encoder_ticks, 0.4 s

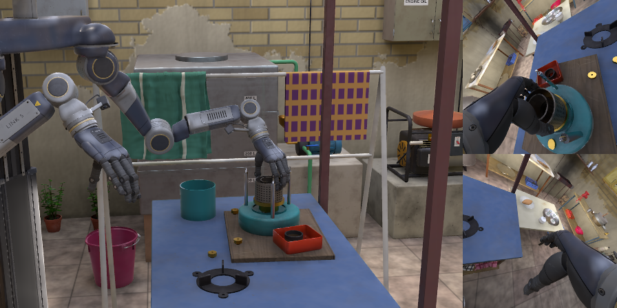R joints 54 57 -66 120 40 -98 40, 463 -204 331, 0 0 -100, 100 0 0, 96, tips 15 -12 123, 21 106 124, 4 106 125, -13 107 122, -28 104 102. L joints 58 42 -23 60 48 -82 -63, 503 490 160, 0 0 -100, -90 43 0, 82, tips 15 2 124, 21 -94 125, 4 -96 125, -13 -90 121, -28 -91 109. Torso joints 715. Base. Camera 1268 -1162 735, -46 85 -26, 88 48 -1
2664,2691,1297,3410,2498,930,2508,96,15,-12,123,21,106,124,4,106,125,-13,107,122,-28,104,102,2712,2524,1791,2735,2596,1111,1326,82,15,2,124,21,-94,125,4,-96,125,-13,-90,121,-28,-91,109,715,0,0,2048

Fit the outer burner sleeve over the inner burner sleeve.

2664,2691,1297,3410,2498,930,2508,96,15,-12,123,21,106,124,4,106,125,-13,107,122,-28,104,102,2711,2521,1791,2727,2596,1118,1320,66,15,-14,125,21,-86,126,4,-91,125,-12,-87,121,-28,-91,109,715,0,0,2048
